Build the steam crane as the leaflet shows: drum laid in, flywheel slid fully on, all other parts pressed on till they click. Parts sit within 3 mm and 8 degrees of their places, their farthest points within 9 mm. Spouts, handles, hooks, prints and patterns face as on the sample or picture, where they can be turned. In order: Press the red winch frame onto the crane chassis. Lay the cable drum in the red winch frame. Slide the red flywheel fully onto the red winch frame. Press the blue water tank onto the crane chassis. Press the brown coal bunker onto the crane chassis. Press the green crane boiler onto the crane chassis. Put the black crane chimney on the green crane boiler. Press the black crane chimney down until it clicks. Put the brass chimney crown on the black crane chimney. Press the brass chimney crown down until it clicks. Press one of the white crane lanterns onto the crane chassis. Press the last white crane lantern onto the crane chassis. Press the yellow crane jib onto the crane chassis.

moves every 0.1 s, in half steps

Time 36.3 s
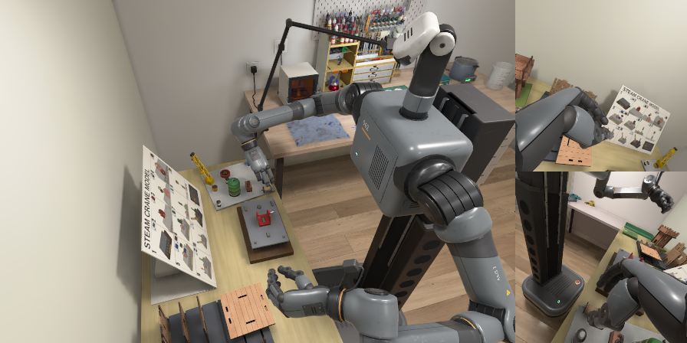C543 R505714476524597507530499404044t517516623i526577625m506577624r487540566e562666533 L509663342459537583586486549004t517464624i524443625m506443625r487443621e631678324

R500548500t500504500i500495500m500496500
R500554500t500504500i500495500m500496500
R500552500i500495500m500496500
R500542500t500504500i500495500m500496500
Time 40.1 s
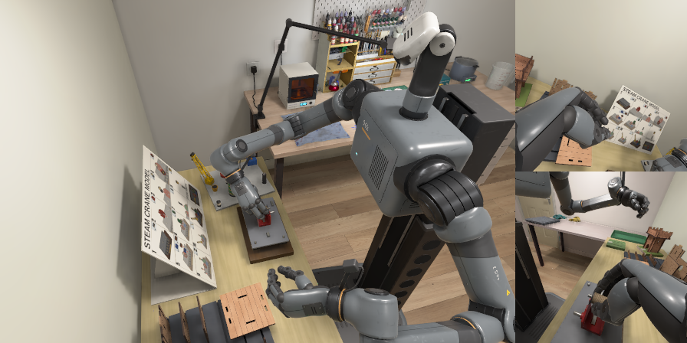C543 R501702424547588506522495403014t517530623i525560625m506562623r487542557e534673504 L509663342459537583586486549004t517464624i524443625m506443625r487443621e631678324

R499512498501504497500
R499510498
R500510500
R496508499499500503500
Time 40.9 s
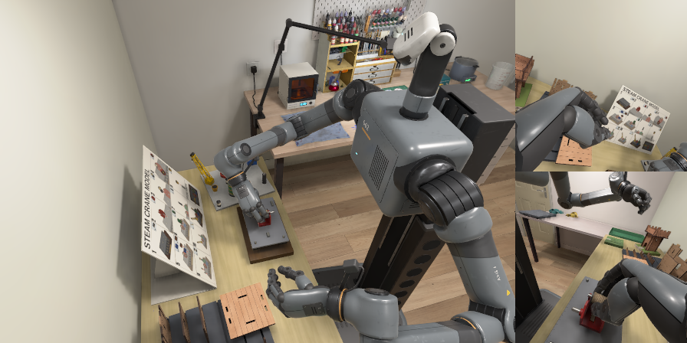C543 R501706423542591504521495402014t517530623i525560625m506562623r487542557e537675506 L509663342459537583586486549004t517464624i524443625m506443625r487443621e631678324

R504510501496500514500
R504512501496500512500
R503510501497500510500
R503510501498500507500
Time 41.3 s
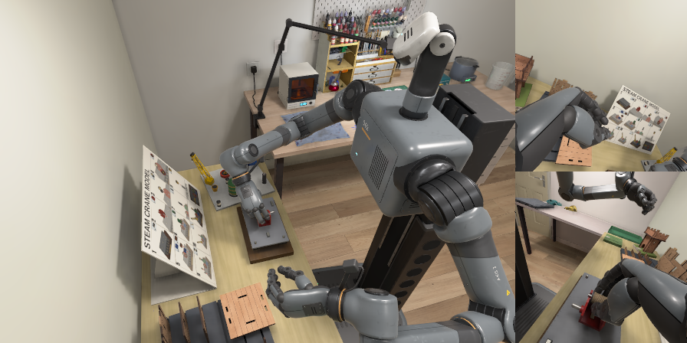C543 R502709424532595501521494402014t517530623i525560625m506562623r487542557e540676508 L509663342459537583586486549004t517464624i524443625m506443625r487443621e631678324

R503508501
R503504501501500502500
Rt504526491i499484494m500491497r500501500
R500500500
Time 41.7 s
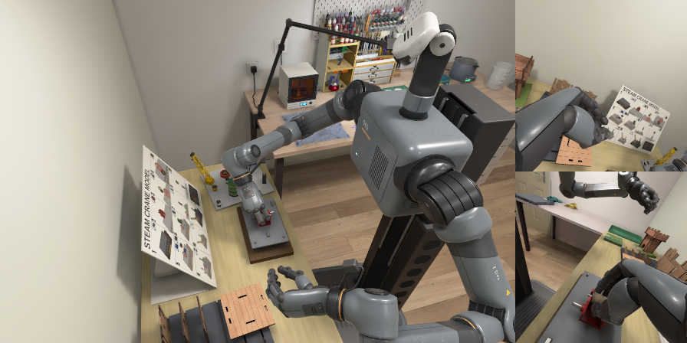C543 R502710424530595501521495402014t517530623i525560625m506562624r486542557e541676509 L509663342459537583586486549004t517464624i524443625m506443625r487443621e631678324

Rt504524492i499485494m500492497
Rt502512497i499493498m500496499 L503500503501498497500
R500498500t500499500i500499500m500500499r500499500 L508502506502498493500
Ri500501500m500501500 L510504511503494484500
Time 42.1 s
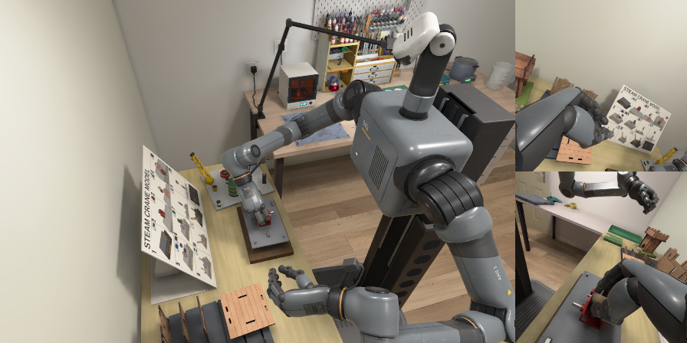C543 R502710424530595501521495402016t517529623i525561625m506562624r486543557e541676509 L510663342459538583585483549004t517464624i524443625m506443625r487443621e632678324

R500498500t500499500i500502500m500502500 L512506517506490475500e505480479
Rt500499500i500502500m500502500 L511506526509486465500e497472467
Rt500497500i500503500m500503500 L511508532510482456500e486462452
R500498500t500491500i501511499m500510500r500499504 L509512537512478449500e469456441
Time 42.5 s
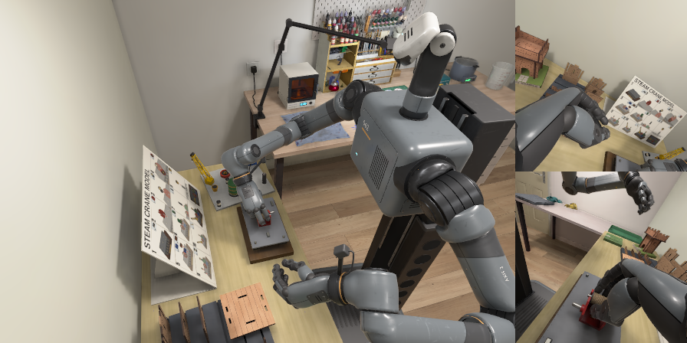C543 R502710424530595501521495402021t517526624i525564625m506565624r487542557e541676509 L513665347461542582573461556004t517464624i524443625m506443625r487443621e631671317

R500496500t500487500i502516499m500515500r500499505 L507514538513476445500e451456438
R498490501i501514500r500499505 L505514540513474445500e432454439
R494482500i501507500m500506500r500499506 L502516544513472445500e418454441
R482472504503508501500t500498500 L500518544512470443500e404456448
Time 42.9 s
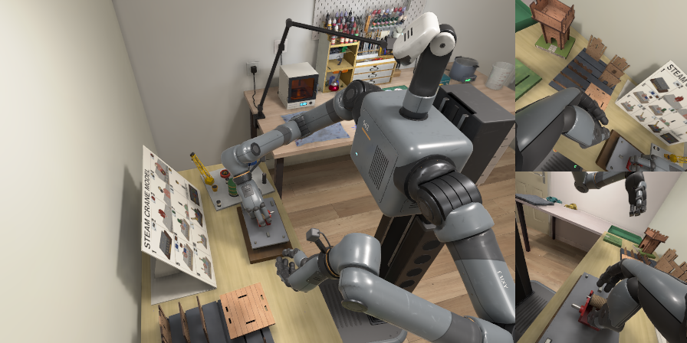C543 R501707424530595501521495402048t517514624i527579625m506579624r487540563e540676509 L514669356464549579540432561004t517464624i524443625m506443625r487443621e618662304

R467462514508522504500r500500503 L500516544512468443500
R451464530511538507500 L499516545511466446500
R442472545513550508500r500500501 L497518546511466446500
R439480561516556509500 L497518547511466446500
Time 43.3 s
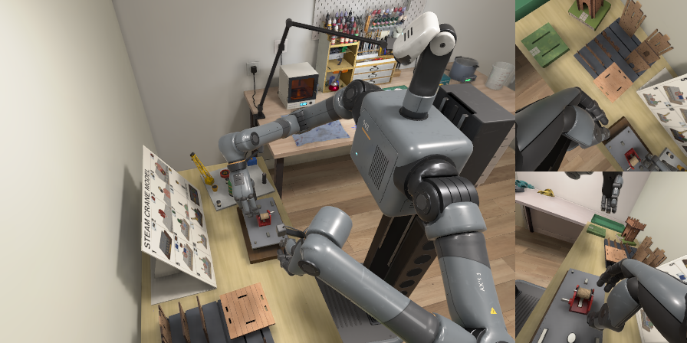C543 R492700429526596501496503400049t517513624i527580624m506579624r487540566e540672513 L513673366467557575493419558004t517464624i524443625m506444625r487443621e596655298

R436486571516560509500 L495516548512466447500e403496508
R440490578514560510500 L494518549510464448500e409492512
R442494583512560511500 L494518549510464448500e419488515
R445498587512560511500 L494518549508462451500e431496520
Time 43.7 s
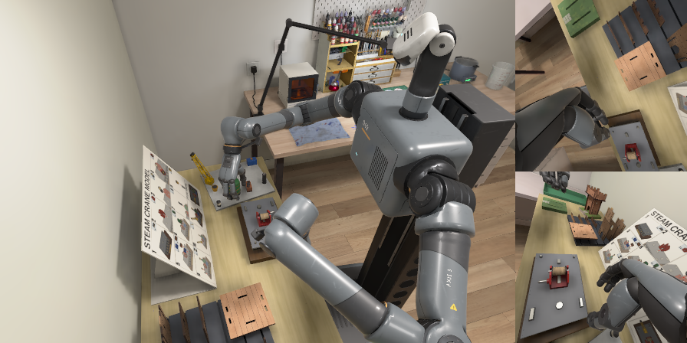C543 R478698446520598501452511413049t517513624i527580624m506579624r487540567e546669522 L512677376471564572448427544004t517464624i524443625m506444625r487443621e576653300

R448504590512562511500 L491520548508460451500e436500524
R453506590512562511500 L489520548508460451500e443512530
R455508590510560511500 L488520546507460453500
R459512590508560510500 L488520546507458453500
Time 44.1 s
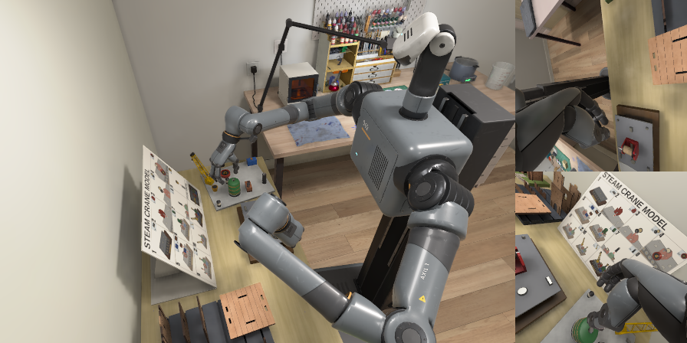C543 R468698463514599501421512440049t517513624i527580624m506579624r487540567e553668528 L511681385474569568419447523004t517464624i524443625m506444625r487443621e564656307

R464518593508562510500 L488518546507456453500
R468524591508562510500 L488520546505456454500
R474526589506562511500 L486520545504456456500
R481536585505562509500 L484520546504454456500
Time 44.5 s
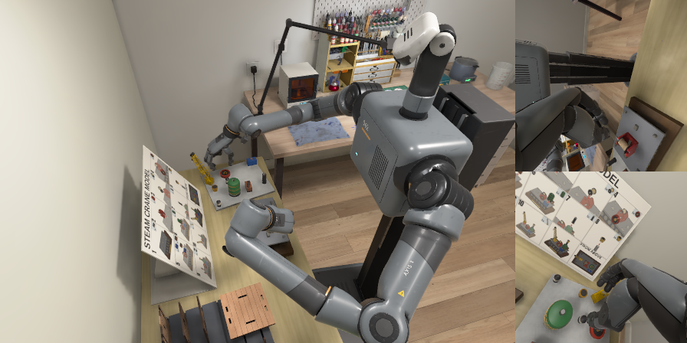C543 R460702482507600501402507481049t517513624i527580624m506579624r487540567e560670529 L508686395478575563403478492004t517464624i524443625m506444625r487443621e558662314

R489546580503562509500 L486520545504454456500
R498556568503556509500 L485520543505452458500
R507568551503546508500 L485518541503452459500
R509566531501532504500 L484518539501452460500
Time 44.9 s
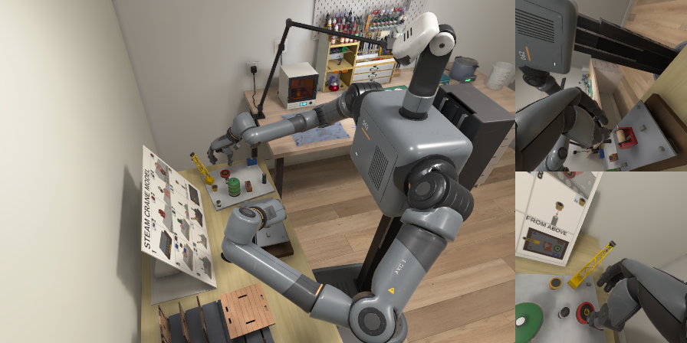C543 R458714500500600501404500528049t517513624i527580624m506579624r487540567e566676526 L504690405483580557412514454004t517464624i524443625m506444625r487443621e557668320

R506552513501516502500 L482520540502450461500
R503534503 L479518539502450461500
R502522499 L481518536500448462500
R502510499 L480518534498448463500
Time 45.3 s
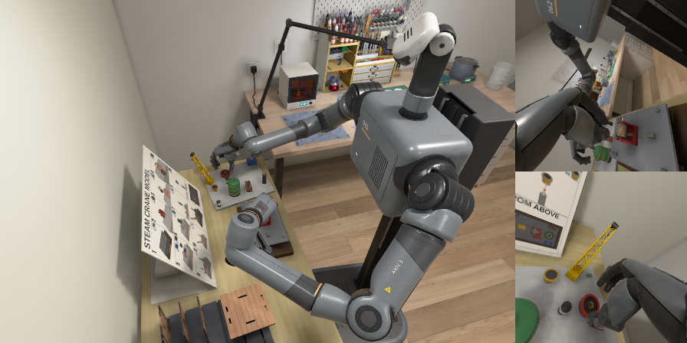C543 R459722502499600501406499535049t517513624i527580624m506579624r487540567e568679524 L501694413487584553438534430004t517464624i524443625m506444625r487443621e559673324

R502504499 L479518532498448465500e517522511
L476518529499446466500
L476518527497446467500
L476516523498448469500
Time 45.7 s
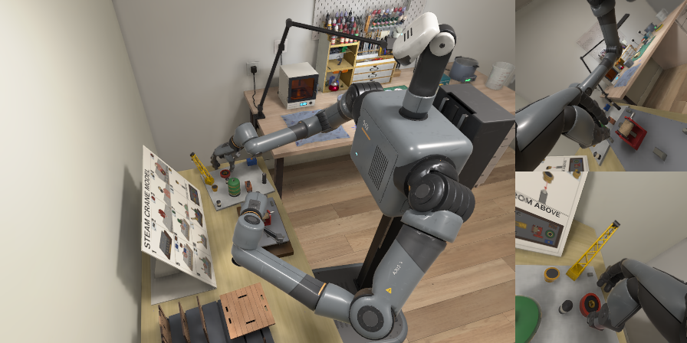C543 R459723502499600501406499534049t517513624i527580624m506579624r487540567e568679524 L496698419490588547481544413004t517464624i524443625m506444625r487443621e561676326

L477514519497454472500
L480512511497464478500
L486508507497474486500
L491508503499482492500
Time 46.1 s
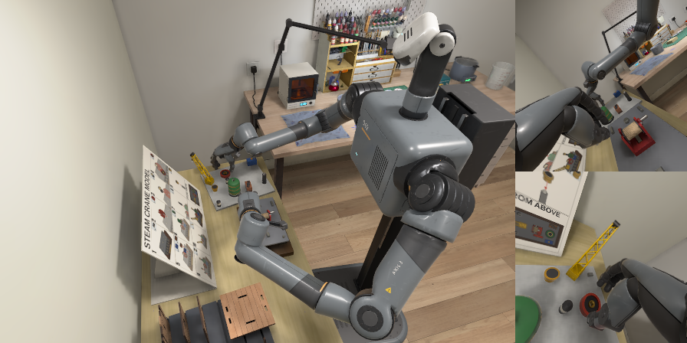C543 R459723502499600501406499534049t517513624i527580624m506579624r487540567e568679524 L491702423494591542519542411004t517464624i524443625m506444625r487443621e561676325

L494506500499490496500
L497506499
hold
hold
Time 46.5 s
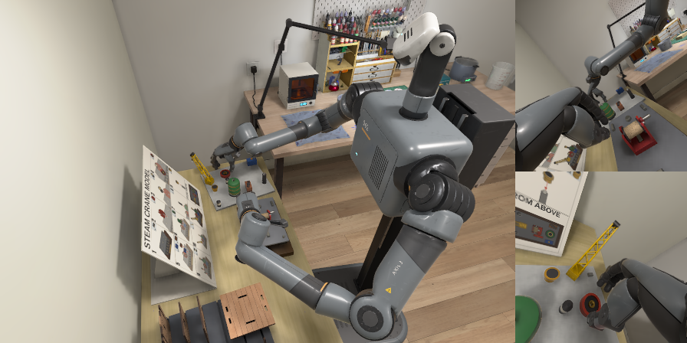C543 R459723501499600501406499534049t517513624i527580624m506579624r487540567e568679524 L490703423494591541523542412004t517464624i524443625m506444625r487443621e561676325

hold
R502508499
R504516499501500502500
R504524499
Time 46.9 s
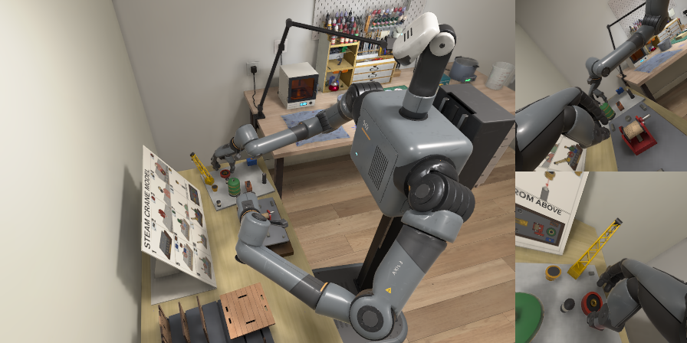C543 R459725501498600501406498534049t517513624i527580624m506579624r487540567e569680523 L490703423494591541523542412004t517464624i524443625m506444625r487443621e561676325

R502530499
R502528499
R501520502
R500508500499500503500
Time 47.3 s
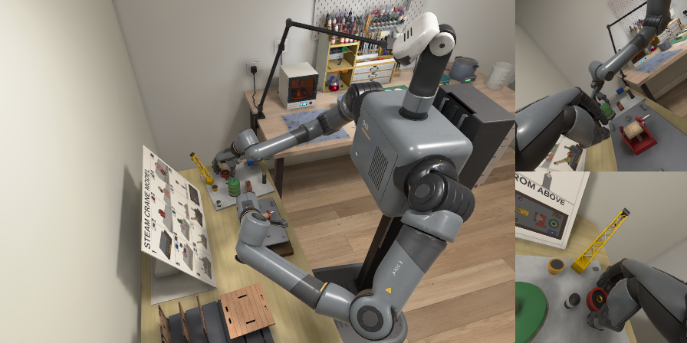C543 R460730501498600501406498534050t517513624i527580624m506579624r487540567e570681522 L490703423494591541523542412004t517464624i524443625m506444625r487443621e561676325

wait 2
R500504500
Rt500503500i500497500m500498500
R500502500t500505500i500495500m500496500
R500500500
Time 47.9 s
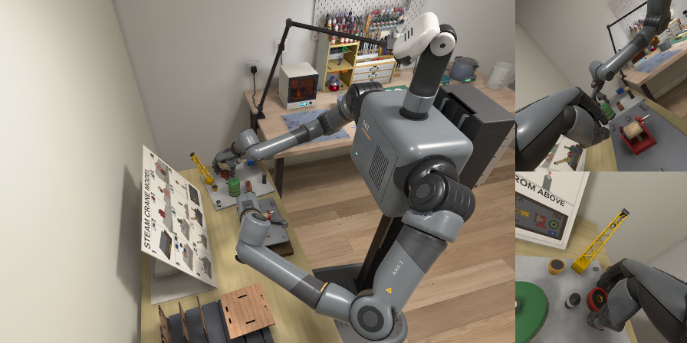C543 R460730501498600500406498534046t516514624i526577624m506577624r487540567e570681522 L490703423494591541523542412004t517464624i524443625m506444625r487443621e561676325

Rt500505500i500495500m500496500 L498504501
Rt501505500i500496500m500496500
R500502500i500496500m500496500 L500506500
R500504500t500501500i500501500m500501500 L502506499
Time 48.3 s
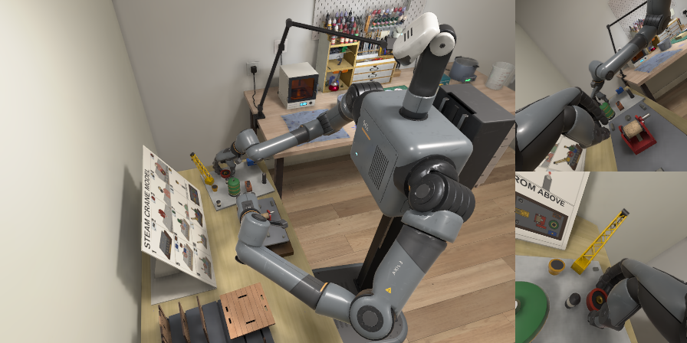C543 R460730501497600501406497534041t516516624i526573625m506573624r487540567e570681522 L490704423494591541523542412004t517464624i524443625m506444625r487443621e561676325

Rt501511498i500496499m500497499r500500499 L500508500
Rt502521496i499491498m500492498r500500497 L500508500
Rt503529493i499486497m500488496 L500510500
Rr500500497 L500510500
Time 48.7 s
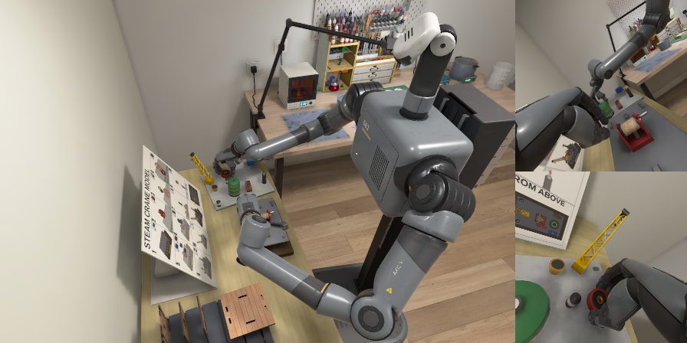C543 R460730501498600501406498534038t516518623i526572624m506573624r487540565e570681522 L490705423494591541523542412004t517464624i524443625m506444625r487443621e562677326

R499490503t503529493i499486497m500487496r500500497 L498510501
R500474500r500500497 L498510501
R506448494500494506500t503528493r500500497 L500510500
R516432486498484511500r500500497 L502510499
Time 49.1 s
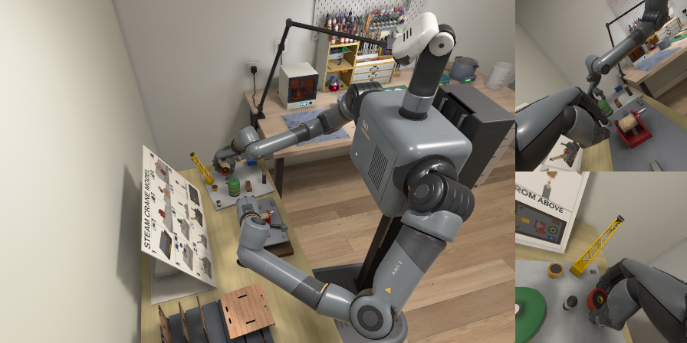C543 R460725501496600500406496533037t516518623i526572624m506572624r487540561e571680523 L490708423494591541523541412004t517464624i524443625m506444625r487443621e562678326

R531432474497468522500 L504510499
R543440460498454530500r500501498 L504512499
R553454452500448536500 L502512499
R558466448502448537500 L500510500
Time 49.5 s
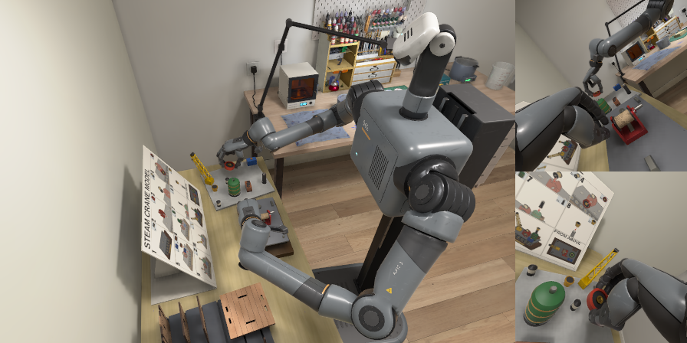C543 R468711493476597495403476504037t516518623i526572624m506572624r487541558e586675530 L491710423494591541523542412004t517464624i524443625m506444625r487443621e563678327

R561478443507448538500r500501499 L500510500
R560484441509448539500 L499510498
R561488439512450540500 L499508498
R563492438514452542500 L502508499
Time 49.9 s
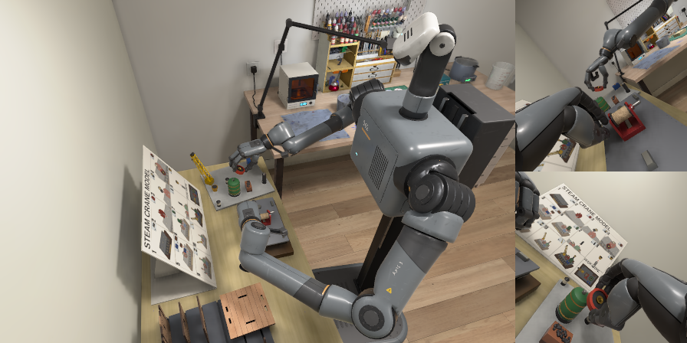C543 R480707480452587489419451467037t516518623i526572624m506572624r487542557e604670530 L490712423494591541523542412004t517464624i524443625m506444625r487443621e564679327

R565496437519454542500 L502508499
R565500436521456543500 L502508499
R563502436524458545500 L502506499
R563506436528460543500 L504506501
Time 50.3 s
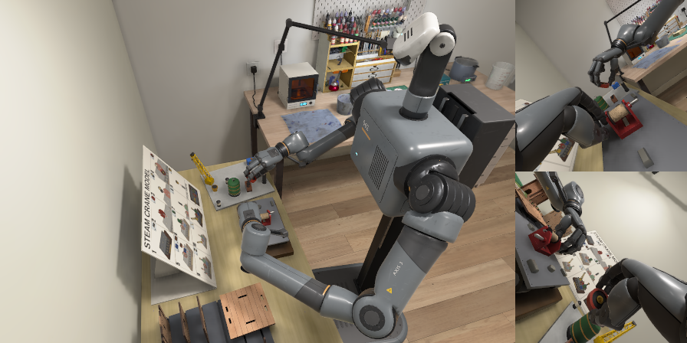C543 R493705467431570483453439437037t516518623i526572624m506572624r487542557e616670524 L491714423494591541523542412004t517464624i524443625m506444625r487443621e564680327

R561508437530464545500 L504504501
R559510437532466544500 L504504501
R559512437535468545500
R555514439535472547500 L503500501
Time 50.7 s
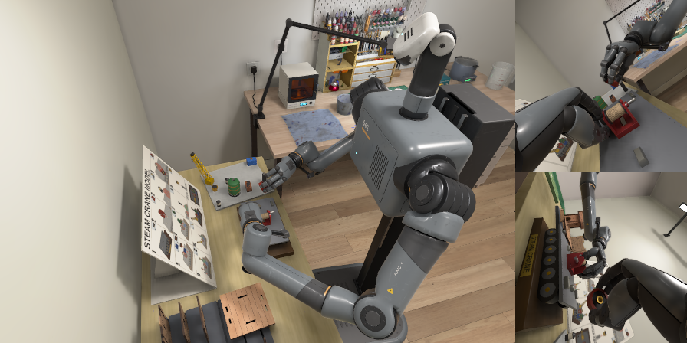C543 R505706453416549478491448415037t516518623i526572624m506572624r487542557e624671518 L492715423494591541523542412004t517464624i524443625m506444625r487443621e565680327

R551516440537476546500 L503500501
R550520443539478546500 L504500501
R545522446540482548500
R538522451540486548500
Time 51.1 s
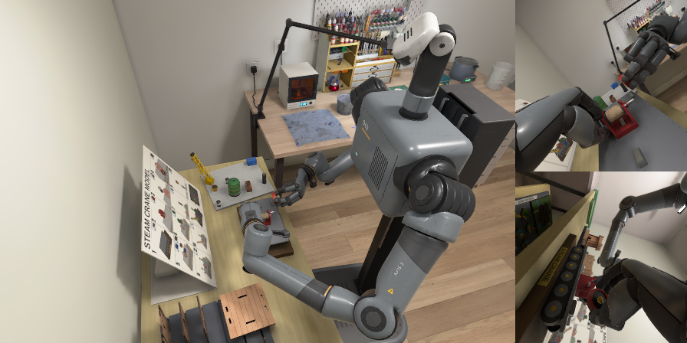C543 R516709441406524475519476405037t516518623i526572624m506572624r487542557e631673508 L492715423494591541523541412004t517464624i524443625m506444625r487443621e565680327

R528522459538490544500
R516520467534494537500
R505518477524496528500
R497514486515498518500 Li500501500
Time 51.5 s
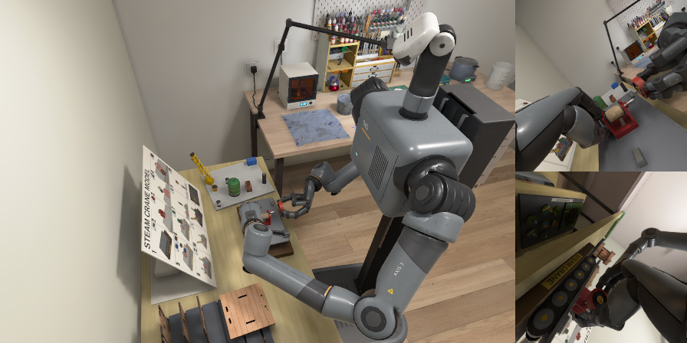C543 R519712434403503474526506404037t516518623i526572624m506572624r487542557e635675499 L492715423494591541523541412004t517464624i524443625m506444625r487443621e565680327

R493510492508500510500
R490506497503500503500
R493502498
hold
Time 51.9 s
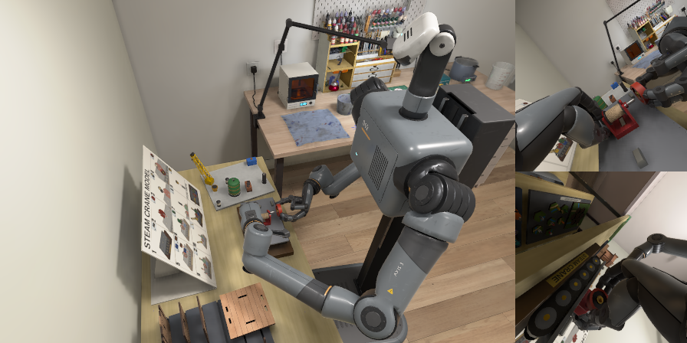C543 R518714433403499474526511404037t516518623i526572624m506572624r487542557e633677497 L492715423494591541523541412004t517464624i524443625m506444625r487443621e565680327

hold
hold
R500502500
R496504501502502499500
R494504500
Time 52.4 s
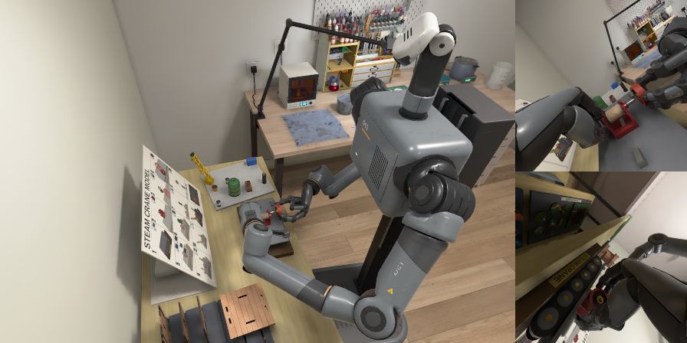C543 R517714433403500475525511404037t516518623i526572624m506572624r487542557e633677497 L492715423494591541523541412004t517464624i524443625m506444625r487443621e565680327

R496502499499500498500
R495502498499500498500
R493500498
R490500497
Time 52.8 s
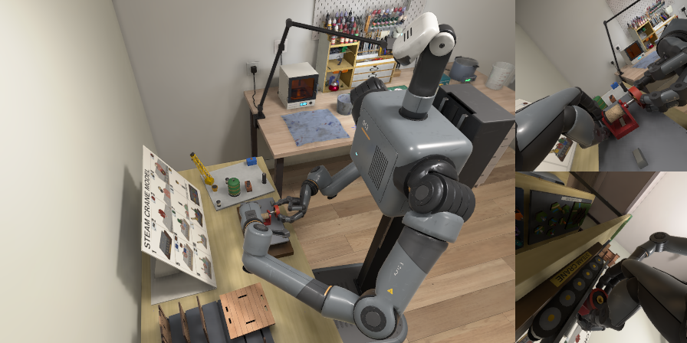C543 R516715432403501475525511404037t516518623i526572624m506572624r487542557e632678498 L492715423494591541523542412004t517464624i524443625m506444625r487443621e565680327

R490500497
R490498497
R491498499
R489500498
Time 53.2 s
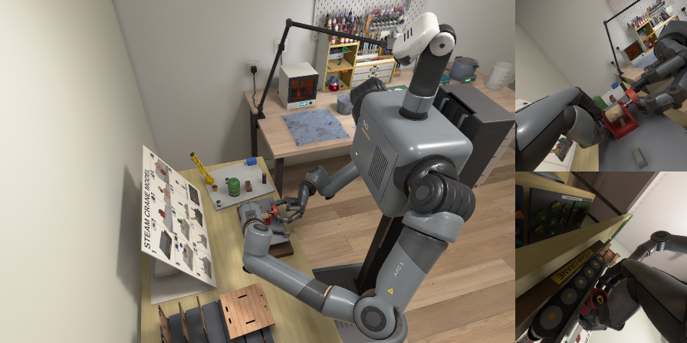C543 R514715432403501475525511404037t516518623i526572624m506572624r487542557e630680498 L492715423494591541523541412004t517464624i524443625m506444625r487443621e565680327

R489500498
R489500498
R489502498
R489502498
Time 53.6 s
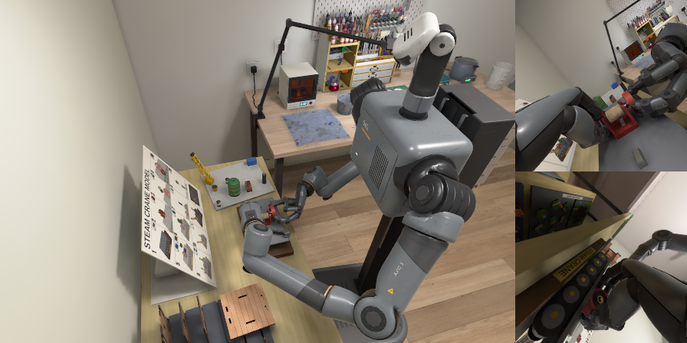C543 R512715431403501475525511404037t516518623i526572624m506572624r487542557e628681498 L492715423494591541523541412004t517464624i524443625m506444625r487443621e565680327

R489502498
R489502498
R486502496
R484502497
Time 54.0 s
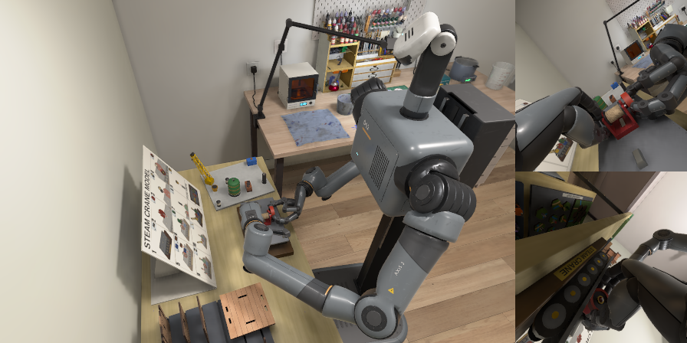C543 R511715431403501474525511404037t515518623i526571624m506572624r487542557e627682499 L492715423494591541524541412004t517464624i524443625m506444625r487443621e565680327

R497500499 L497502499500500500500
Rt505528493r500501499
hold
hold
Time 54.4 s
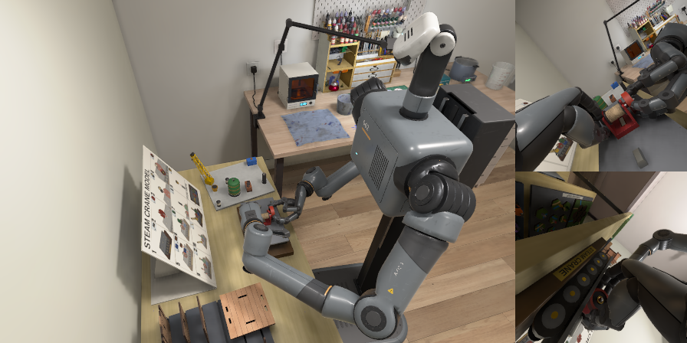C543 R511715431403501475525511404037t516518623i526571624m506572624r486543556e627681498 L492715423494591541524541412004t517464624i524443625m506444625r487443621e565680327

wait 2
Rt505527493i499488497m500488497
Rt502513498i500494499m500494499
R498502501t499500500i500500501m500499500 Li500500499
Rt500499500i500501500m500501500
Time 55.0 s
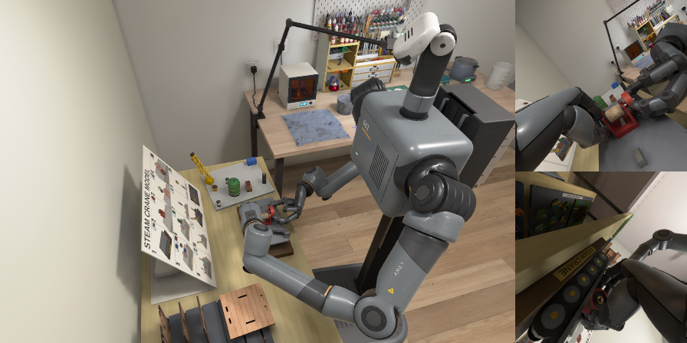C543 R511715431403501475525511404039t516517624i526572625m506573624r486543556e627681499 L492715423494591541524541412004t517464624i524443624m506444625r487443621e565680327

R498500501t500499500i500501500m500502500 Li500499500
Rt501499500i500502500m500502500
R500500500t500497500i500503500m500503500 L500498500
R502500499t501495500i501508500m500506500r500498504 L493496498
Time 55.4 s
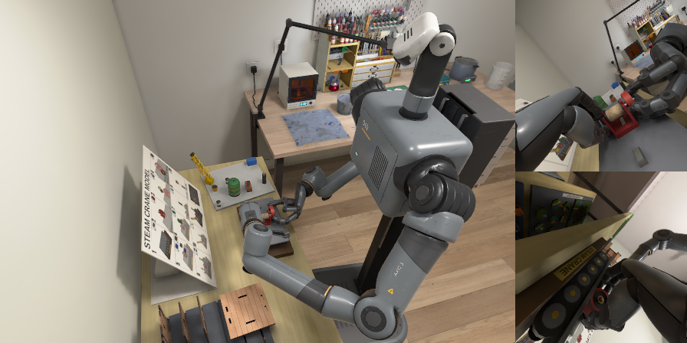C543 R511715431403501475525511404045t516514624i526575625m506576624r486543556e627681499 L492715423494591541524541412004t517464624i524443624m506444625r487443621e565680327

R504500501t501497500r500499505 L489492498
R514498504i501506500r500499505 L491484499
R521494512i500504500r500499506 L497474499
R526486531i500502500r500499505 L499456498i500501500
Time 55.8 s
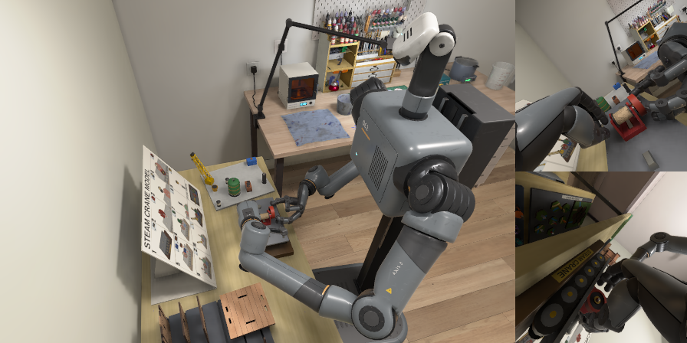C543 R514714433403501475525511404053t517512624i527583625m506581624r487541564e630679499 L490710422494591541524541412004t517464624i524443624m506444625r487443621e564679327

R521478554501500497500i500499500r500499504 L501436497
R505478581502500489500 L502416493
R488478599502500482500 L504406486
R475480606504500475500 L505402473
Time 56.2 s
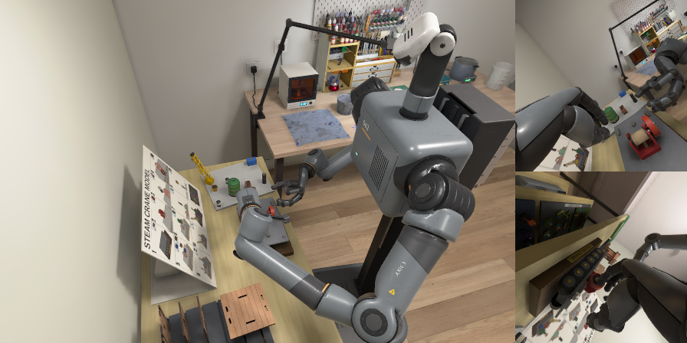C543 R514710451404511474527510404053t517512624i527582625m506581624r487540566e632671511 L491692420493591541524541412004t517464624i524443624m506444625r487443621e560672321

R469484606507500470500 L509406459499498498500
R464486603506500468500 L513414440499494498500
R464488603505502466500 L516424429500492500500e532468453
R462490604507502466500 L520438417500490500500e547470452
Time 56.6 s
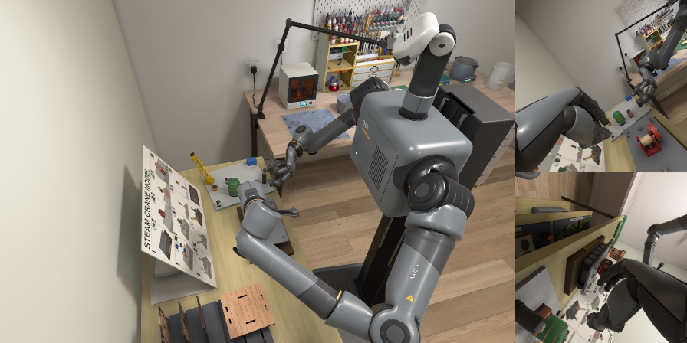C543 R507708474410536475529507405053t517512624i527582625m506581624r487540566e620657532 L494674407491591540528541413004t517464624i524443624m506444625r487443621e564663311

R461492602509500463500 L520448411499488498500e559468450
R459494601509500463500 L522458406499484498500e568466453
R458498599507502464500 L522464404499482498500e578468456
R460500594507502464500 L523472401499482498500
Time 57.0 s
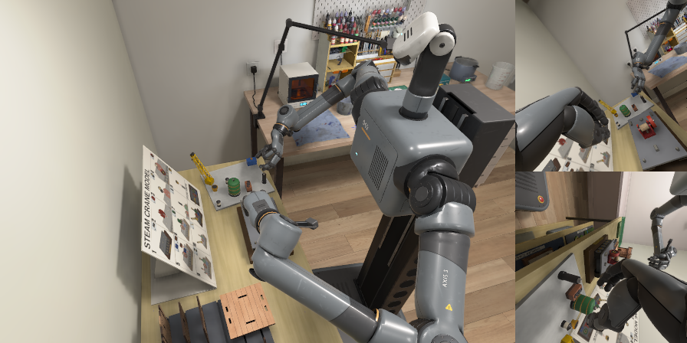C543 R500708493421557477531505405053t517512624i527582625m506581624r487540566e604640544 L498666389488591539537541416004t517464624i524443624m506444625r487443621e578656301

R463502589509502463500 L524476399500482500500
R463506583509500463500 L524482399500482500500
R463512578509500463500 L524486397500480500500e587480487
R468516568507502466500 L524492397500478500500e586492498
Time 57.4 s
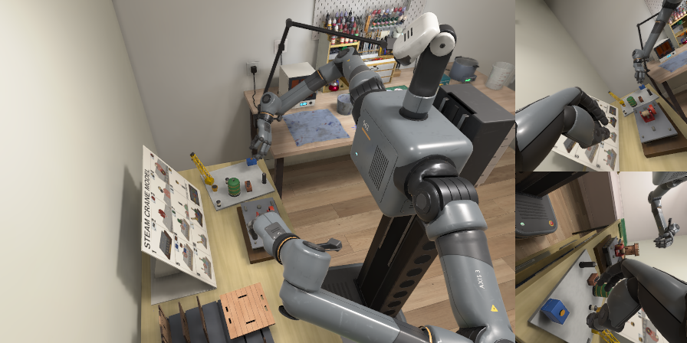C543 R491710513443580482532501405053t517512624i527581625m506581624r487540566e586628548 L504661364481591537550541424004t517464624i524443624m506444625r487443621e598650296

R473520556509502470500 L524496399500478500500e580494504
R483524536507500478500 L523500406500478500500e573500509
R491526518504500488500 L520504417500478500500e561508513
R496522508 L517508437500482500500
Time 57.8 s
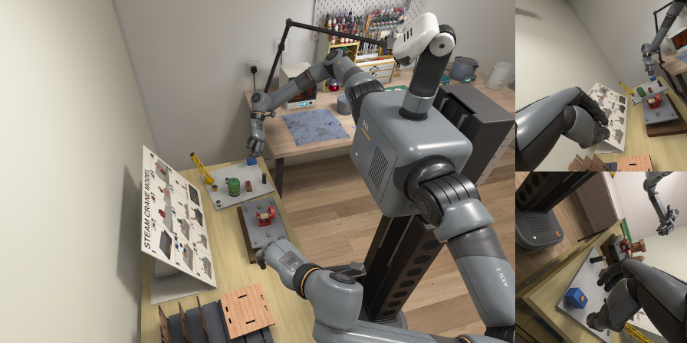C543 R489715520454588485531500405053t517512624i527581625m506581624r487540566e575630547 L509660346475591534561541432004t517464624i524443624m506444625r487443621e614651298

R499514503499500498500 L511512458500488500500
R500508500 L505512477
L501512489499498498500
hold
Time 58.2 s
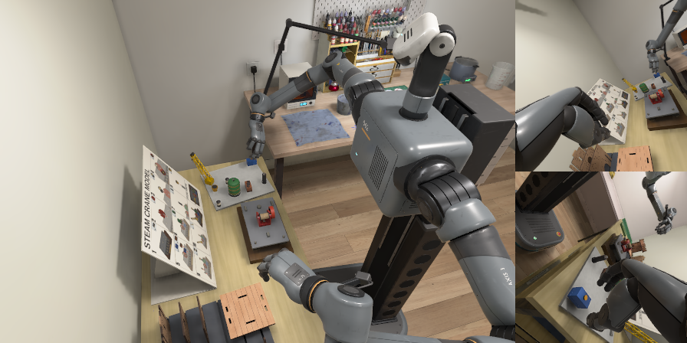C543 R489717520455588485531500405053t517512624i527581625m506581624r487540566e575632547 L509663342475591533564541435004t517464624i524443624m506444625r487443621e618652299

hold
hold
R502506499t500503500i500497500m500498500
R504516499502500499500t500505500i500495500m500495500
R503526497t500505500i500495500
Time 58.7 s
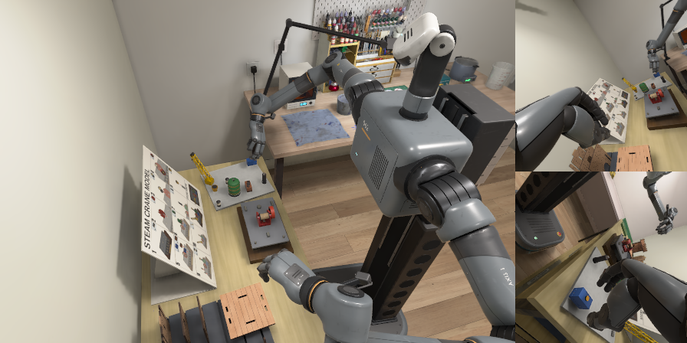C543 R489718520455588485531500405048t517514624i526579625m506579624r487540566e575633547 L510663342475591533564541435004t517464624i524443624m506444625r487443621e618652299

R501532497t500504500i500495500m500495500
R502538499t500504500i499495500m500496500
R500536500t500504500i499495500m500496500
R500528500t500504500i499494500m500496500
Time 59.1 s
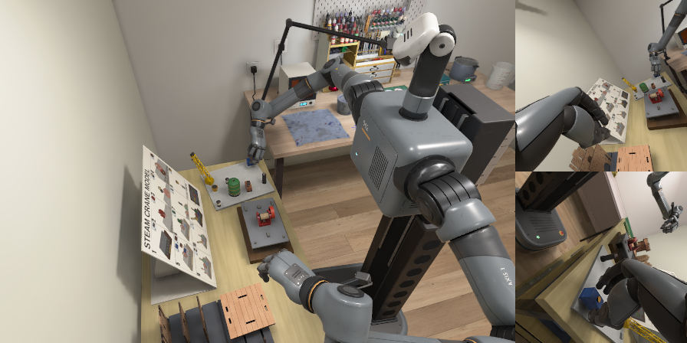C543 R489726520455588485531500405037t517519624i526572625m506573624r487540566e574639546 L509663342475591533564541435004t517464624i524443624m506444625r487443621e618652299

R500520500t500504500i499494500m500496500
Rt500504500i499494500m500496500
Rt500504500i499494500m500496500
Rt500505500i499494500m500496500
